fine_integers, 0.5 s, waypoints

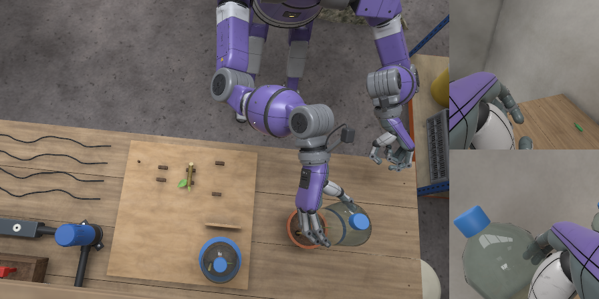R 724 78 1179, 54 72 -44, 80 -60 1, 79, tips 15 2 125, 21 96 126, 4 97 126, -13 94 122. L 557 248 1032, 77 -28 -57, -34 -94 0, 10, tips 17 -29 106, 18 -64 108, 6 -44 74, -10 -40 66. Base. Camera 772 -166 1859, -26 -1 -97, -10 100 1
72385,7755,117927,-20810,-10437,-13055,7948,1477,170,12473,2061,9554,12556,387,9683,12565,-1268,9366,12153,55736,24835,103200,26136,-4638,13592,1017,1728,-2891,10637,1751,-6444,10786,640,-4372,7399,-1008,-4046,6567,0,0,0

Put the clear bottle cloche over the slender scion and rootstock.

72347,7740,106854,-20955,-10333,-12706,6501,1477,671,12473,2061,9352,12556,391,9567,12571,-1260,9123,12167,55711,24824,103215,26135,-4637,13590,1011,1724,-2948,10636,1713,-6425,10775,637,-4356,7379,-1010,-4045,6576,-13,-18,1
